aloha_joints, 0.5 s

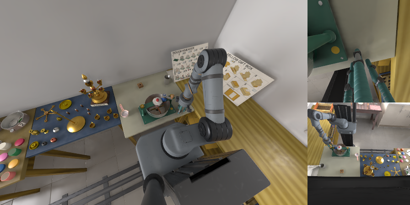R joints 98 -82 47 131 -1 3 -47, 306 -233 24, 0 0 -100, 51 -86 0, 44. Torso joints 803. Base. Head -22 58. Camera 4 143 823, 49 -20 -85, -37 -93 0
[1.708, -1.425, 0.821, 2.280, -0.022, 0.047, -0.819, 0.34, 0.803, 0.000, 0.000, 0.000, -0.383, 1.011]

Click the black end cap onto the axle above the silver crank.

[1.713, -1.430, 0.846, 2.272, -0.024, 0.025, -0.802, 0.34, 0.803, 0.000, 0.000, 0.000, -0.381, 1.008]
